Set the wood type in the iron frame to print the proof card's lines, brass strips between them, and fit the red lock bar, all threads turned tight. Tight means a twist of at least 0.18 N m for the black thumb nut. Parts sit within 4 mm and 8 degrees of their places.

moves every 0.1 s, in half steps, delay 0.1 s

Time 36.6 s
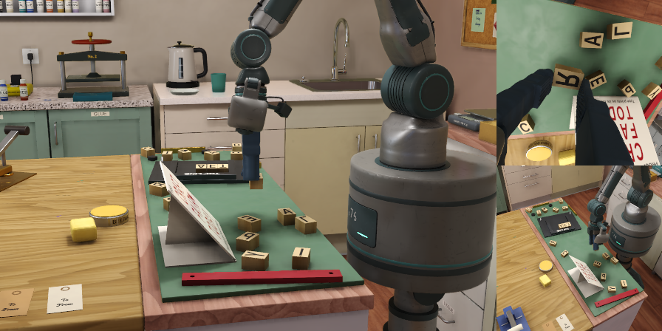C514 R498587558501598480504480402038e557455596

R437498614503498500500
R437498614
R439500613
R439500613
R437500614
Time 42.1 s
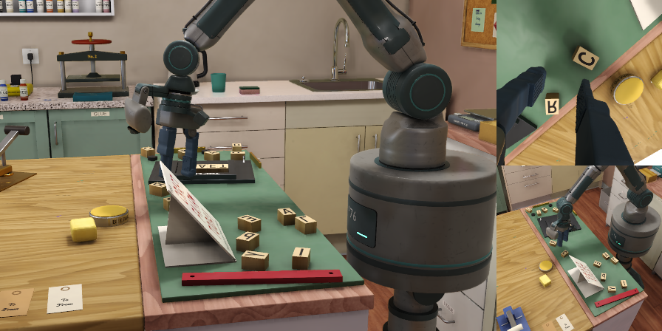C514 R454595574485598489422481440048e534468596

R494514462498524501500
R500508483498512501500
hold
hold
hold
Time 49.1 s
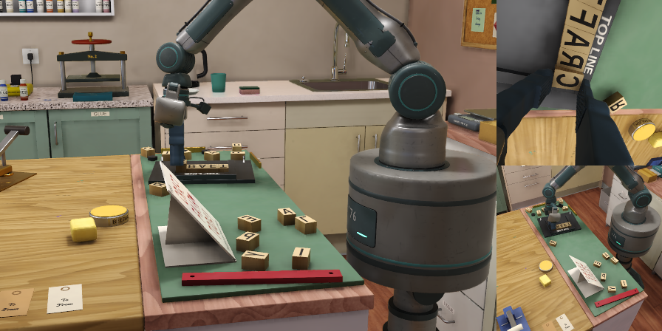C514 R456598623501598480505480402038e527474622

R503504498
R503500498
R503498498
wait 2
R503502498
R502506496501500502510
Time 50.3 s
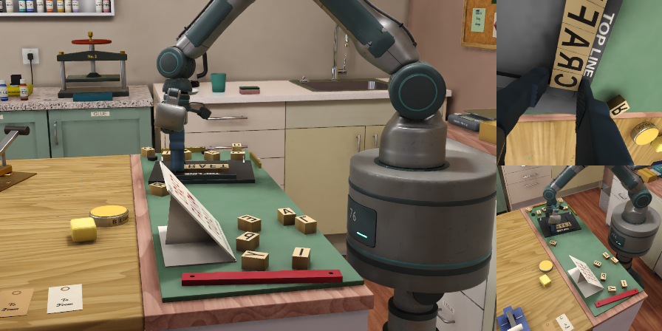C514 R456600622501598481505481402044e527474622

hold
R502492499
R502484499
R507474502500504500500
R514468509500510500469
R530474530500524500500
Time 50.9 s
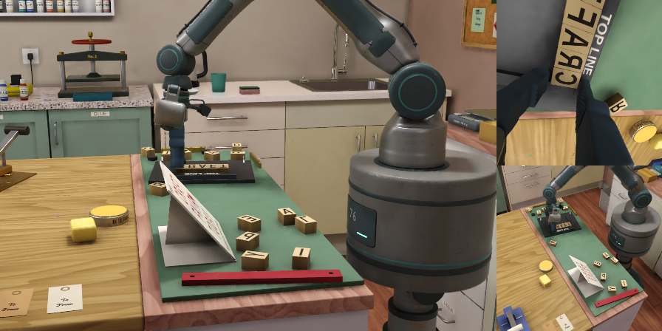C514 R456597623501598481503481402044e529472622

R547486550497540500500
R564494570496554501500
R575496584497566502500
R582498591497572502500
R585498591497572502500
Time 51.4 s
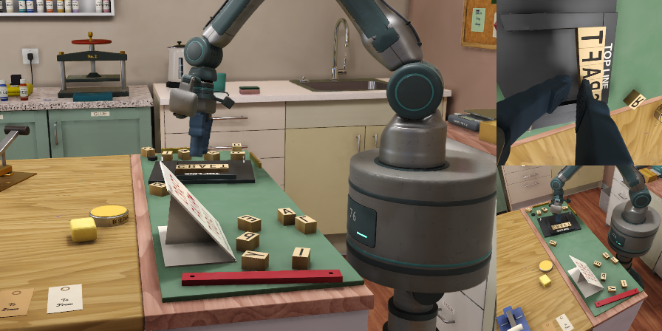C514 R471595640490597480459477411013e543464631

R584498590498572501500
R582500591498572501500
R581506589498572501500
R578512584498568501500
R564518570500556503500
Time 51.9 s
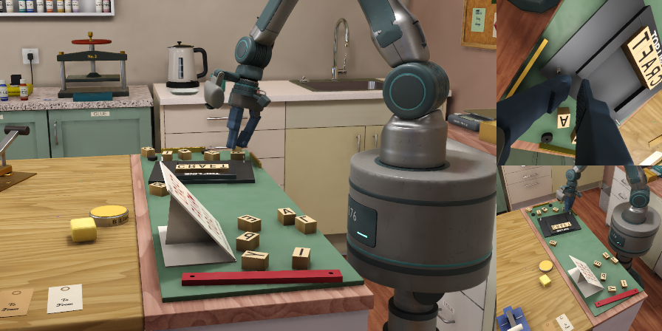C514 R493596664477596488414474457013e557458639

R548522551501540502500
R529518529502524499500
R514510512502510499500
hold
hold
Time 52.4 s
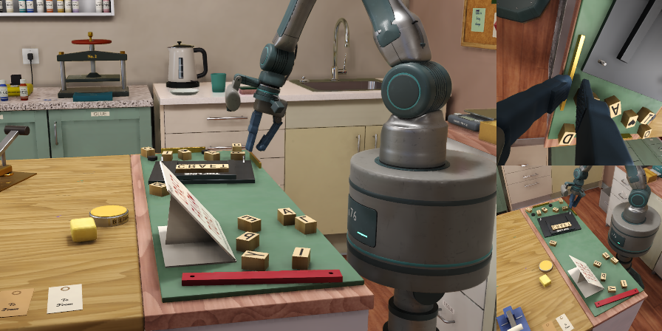C514 R501600674473596494406473481013e559459642

hold
R500500500
R500504500
R500512500
R502518499
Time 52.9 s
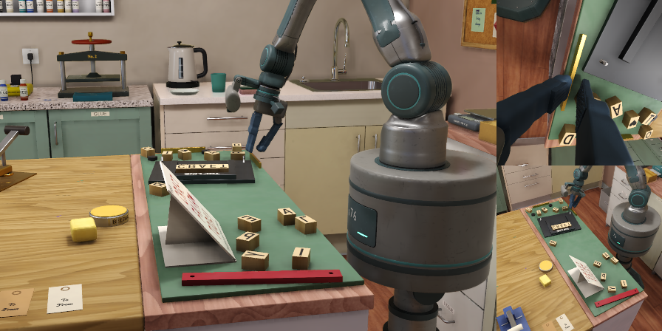C514 R501601674474596494406473481013e558460643

R502520499
R504520499
R504520499
R504516499
R507510500
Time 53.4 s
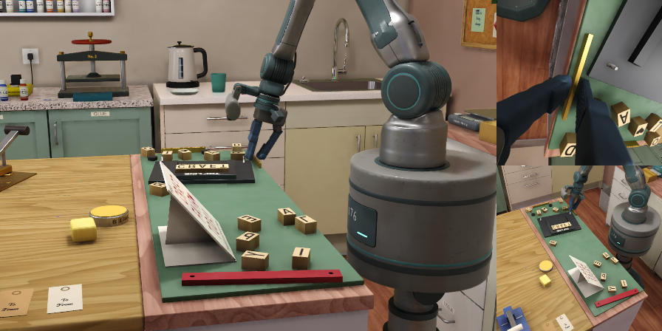C514 R501607674474596494406473481013e554463646

R510504500
hold
R504500499500500500487
R504500499
hold
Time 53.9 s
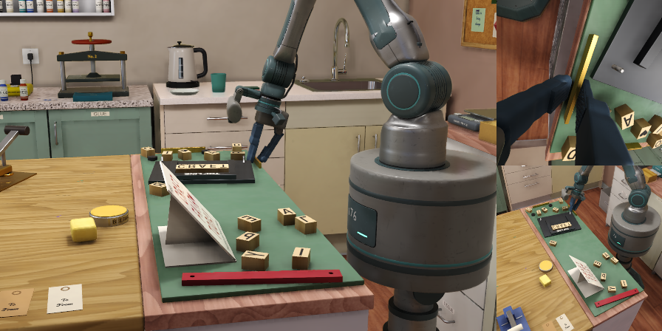C514 R502608674473596494406472481006e555463647

hold
hold
hold
R503494498
R503482498
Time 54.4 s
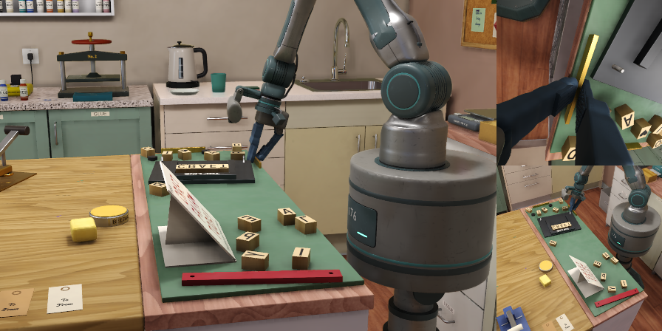C514 R502608674473596494406473481005e555463647

R500460497
R498442494500496500500
R487434482500484500500
R473440467500470500500
R451460447500450500500
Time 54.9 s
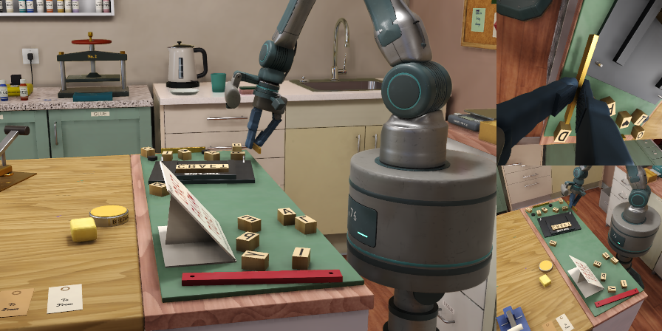C514 R499595671474596491409473470005e560457639

R433480430500432500500
R422492418500422500500
R420498412498418501500
R422504411497418502500
R426512418497422502500
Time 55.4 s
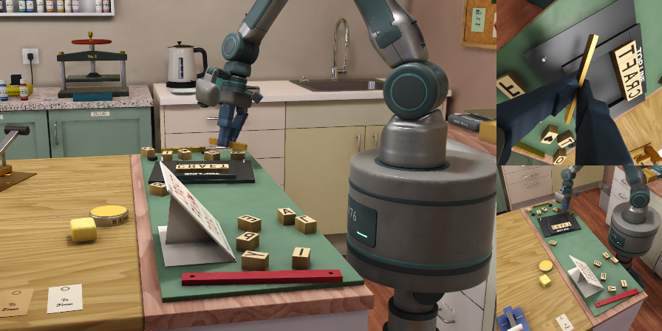C514 R479593650487596477449474418005e547462635

R440518433498436501500
R456520451500454503500
R476514471500474503500
R492508486498488501500
hold
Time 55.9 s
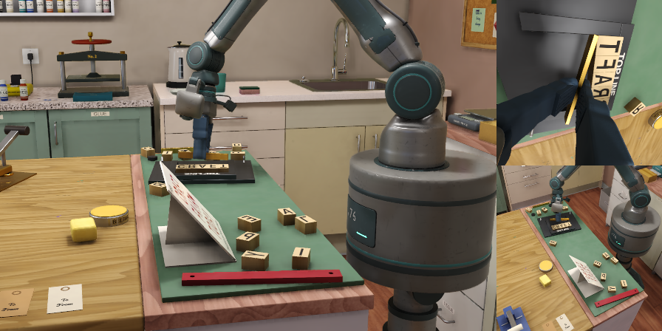C514 R468598639496596473483473405005e536469632

hold
hold
R500500500
R499504498
R499512498
R500518500
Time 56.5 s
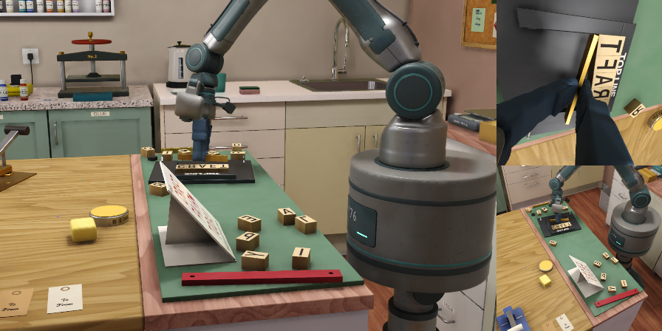C514 R468599639496596473483473405005e534470633

R502522499
R502520499501498502500
R503510498501488502500
R505502496500480500500
R505500496500474500500
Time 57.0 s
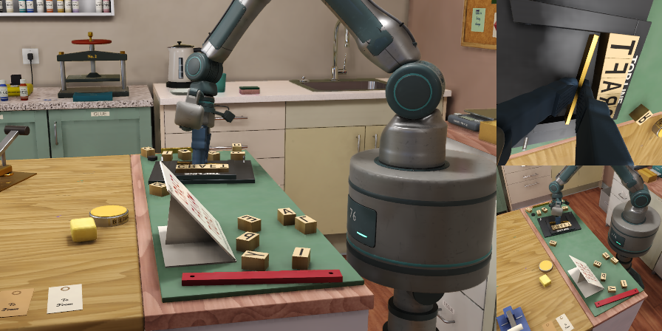C514 R468604639497596473489473404005e532473633

R503500498500474500500
R503498498500480500500
R502498499
R502498499501496502500
hold
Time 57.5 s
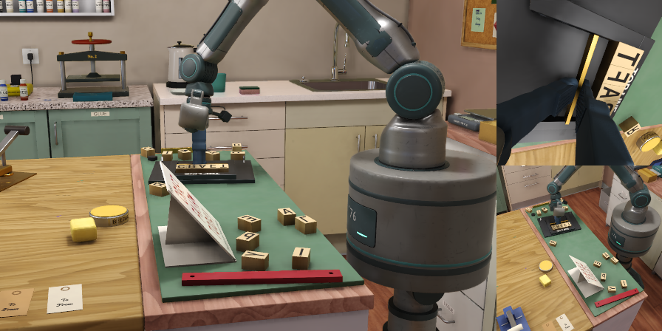C514 R468605638501596473504473404005e530474633

R502498499500500500500
hold
R502498499500500500510
R502496499500500500507
hold
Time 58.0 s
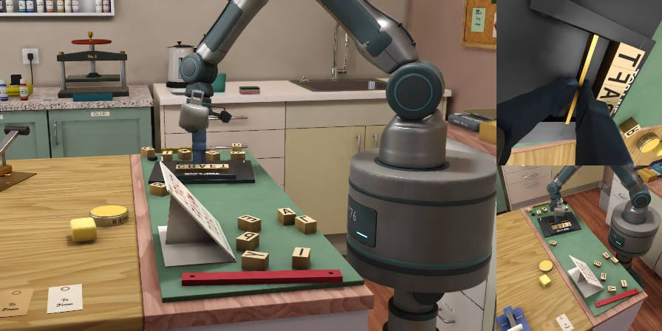C514 R468605638501596473505473404016e530474633

hold
hold
R503494498
R502488496
R502474496
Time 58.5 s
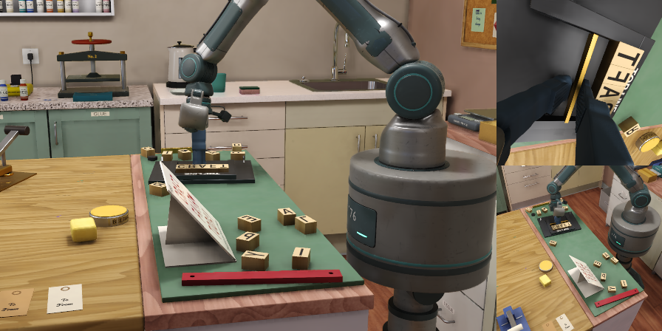C514 R468604638502596473505473404013e530474633

R503462498
R503464498
R503476498
R502488499
hold
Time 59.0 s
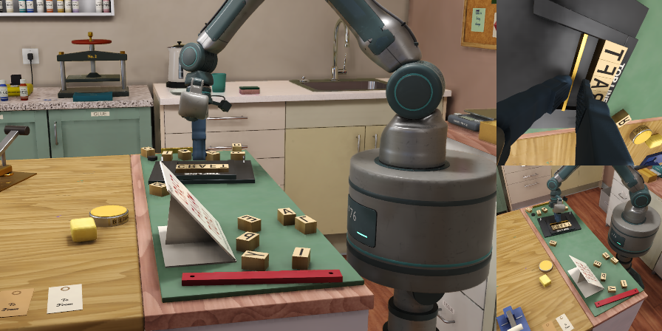C514 R468597638502596473505473404013e534471632

hold
hold
R503492498
R504484499
R505476504500506500500
R508472511500514500535
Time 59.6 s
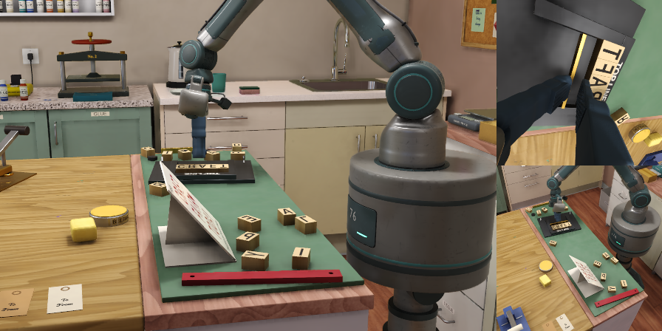C514 R468595638501596473503473404013e535469632

R516476528503534500500
R523486548503556500500
R532494566503576500500
R538498581504590499500
R539496586505598496500
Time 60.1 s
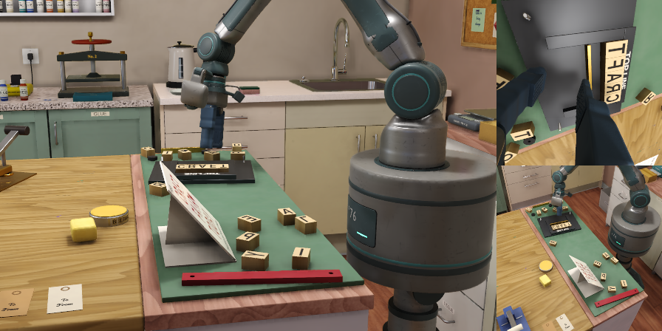C514 R474592653488597478451475416048e545464635

R540498585505600496500
R539504583505598496500
R538512581504592495500
R532518566502576496500
R524520549502558496500
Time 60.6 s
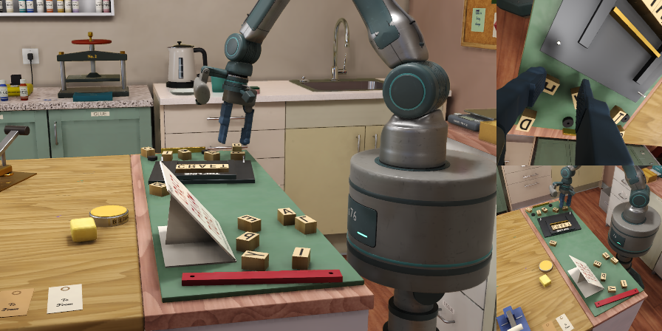C514 R484595674480598495404479482048e551462640

R515514526503534498500
R507508512502514499500
R504502502502504499500
hold
hold
